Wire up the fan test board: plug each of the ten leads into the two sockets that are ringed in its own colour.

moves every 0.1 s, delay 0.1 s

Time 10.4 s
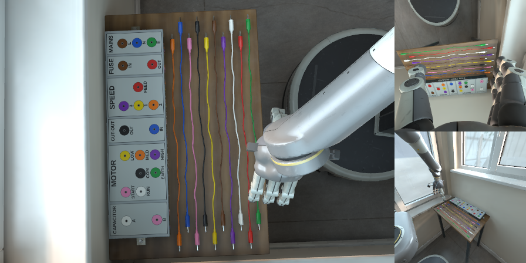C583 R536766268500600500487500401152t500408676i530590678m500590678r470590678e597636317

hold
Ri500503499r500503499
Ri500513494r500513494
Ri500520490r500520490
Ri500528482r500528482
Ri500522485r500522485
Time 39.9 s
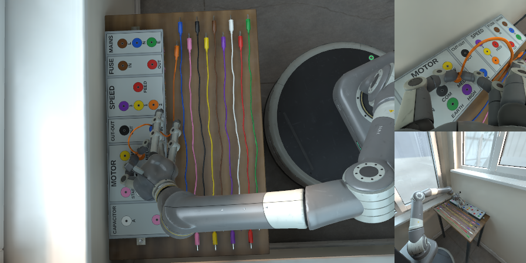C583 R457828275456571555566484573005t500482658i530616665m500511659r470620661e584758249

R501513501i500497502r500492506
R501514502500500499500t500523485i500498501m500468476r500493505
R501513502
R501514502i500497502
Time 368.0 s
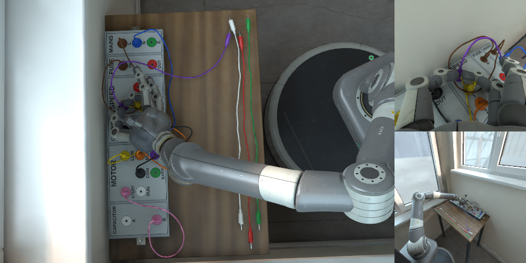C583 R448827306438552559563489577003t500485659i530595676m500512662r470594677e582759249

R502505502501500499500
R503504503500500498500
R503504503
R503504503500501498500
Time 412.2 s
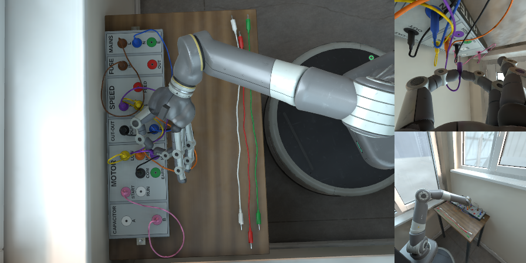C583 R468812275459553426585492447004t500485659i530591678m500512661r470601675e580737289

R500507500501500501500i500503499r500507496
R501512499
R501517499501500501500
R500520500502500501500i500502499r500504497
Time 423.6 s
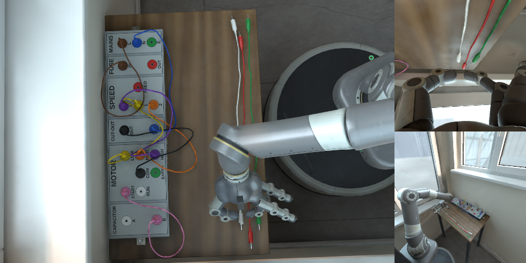C583 R525834234512579440599493512014t500480658i530625657m500518660r470624657e601730284

R500519500
R501521500
R501518500500499500500
R500513501
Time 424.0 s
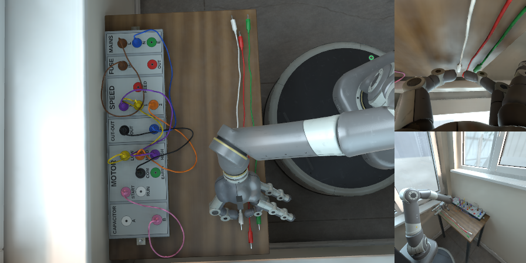C583 R525841233513579440599493512014t500480658i530625657m500518660r470624657e599732281

R499507501
R500502500
hold
Rt500505500m500495500
hold
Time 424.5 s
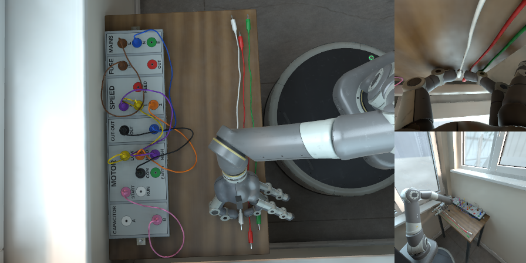C583 R525844234513579440599493513014t500480658i530625657m500518660r470624657e597733279

Rm500495500
Rt500504500m500494500
Rt500500499m500497498
Rt500501498i500497502m500495496r500498501
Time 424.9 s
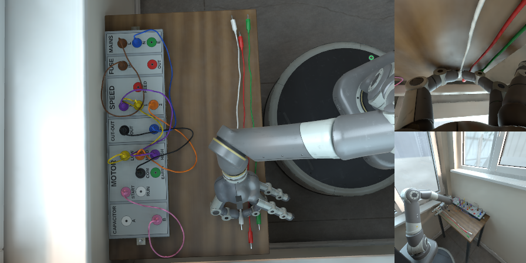C583 R525844234513579440599493512005t500484658i530625657m500513661r470624657e597733279

R500498500t500503498i500496503m500494496r500497503
R500493500i500495504m500495498r500495504
R500486500t500504498i500493505m500495498r500493506
R500481500t500505498i500493505m500494498r500493505
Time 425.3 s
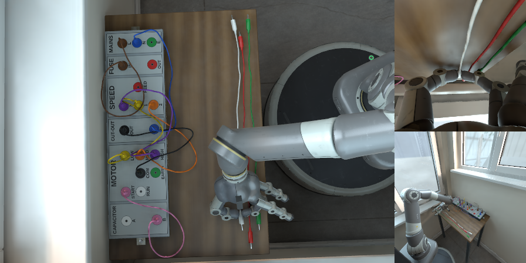C583 R525842234513579440599493512004t500484658i530621660m500512660r470622660e598732279

R500479500i500492506m500493497r500492506
R500481500t500505497i500493505m500492496r500492506
R500486500t500506497i500492505m500491496r500492505
R500491499i500492505r500492505
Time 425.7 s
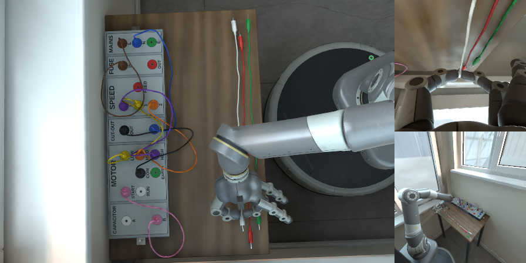C583 R525833234513579440599493512004t500484658i530611667m500512660r470611668e602730285

R500495500i500492505r500493504
Ri500492504m500491495r500492504
Ri500492504r500493504
Ri500493504r500493503
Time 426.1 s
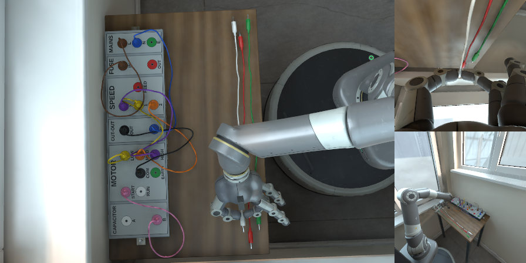C583 R525831234513579440599493512004t500484658i530603672m500512661r470603672e602729285

Ri500495503r500494503
R498496500500500501500t500508495m500488493r500496501
R493486499501498506500t500509495m500486492r500498501
R487474499503495512500
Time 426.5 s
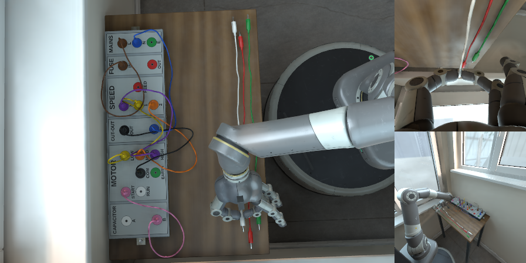C583 R524831234512579440599494512004t500484658i530596676m500512661r470596676e602729285

R483465500505493517500t500510494m500485491
R480461499507491521500i500499500
R479461498509489523500t500512493m500482489
R476464498511489524500t500513492m500481488
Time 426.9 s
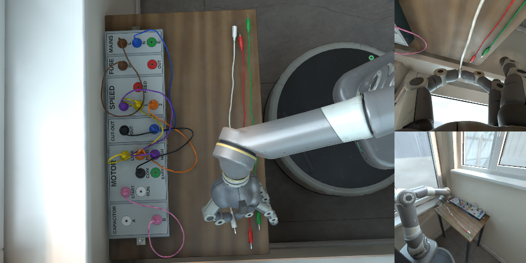C583 R517817233498584446596517523004t500484658i530595676m500512661r470595676e608726293

R473469498513488524500i500502499m500480488r500502499
R471475498514488523500i500503499r500503498
R469482497515488522500t500514491i500505498m500479487r500505498
R468488498516488521500i500505498m500478486r500504498
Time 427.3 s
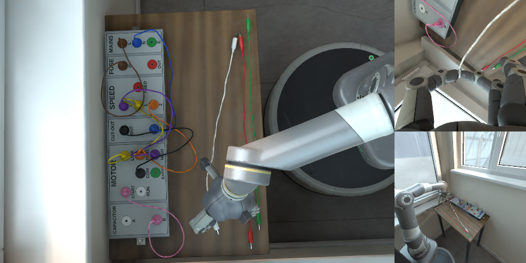C583 R505803233476589460578542546004t500485658i530596675m500512661r470596675e612725297

R467493498517489520500t500515490r500503498
R466497497518489519500m500477485
R465500497520489518500
R463501498521489518500t500516489m500476483e494512466
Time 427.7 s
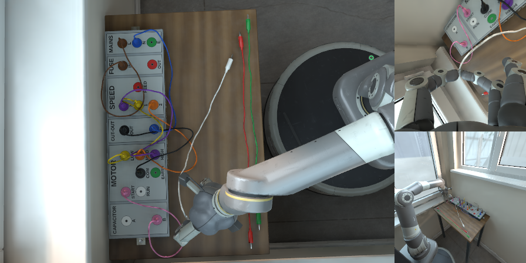C583 R488799232453585479551546573004t500485658i530601674m500512661r470600673e610728285

R462501498522489517500i500499500m500475483r500499501e493514463
R460502498523490515500
R458502498524491514500t500517489i500498501m500473481r500498501
R456505498524492513500
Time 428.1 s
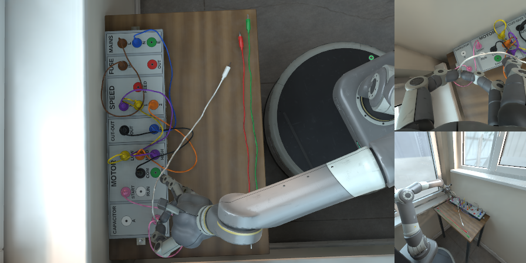C583 R472798232437578495530530590004t500485658i530600674m500512661r470600673e606733273

R455509499524493512500t500518488i500498501m500472480r500498501
R460517499522494510500t500519487i500498501m500471479r500498501
R474527500515496506500
R487532502507499504500t500520487i500497501m500470478r500498501
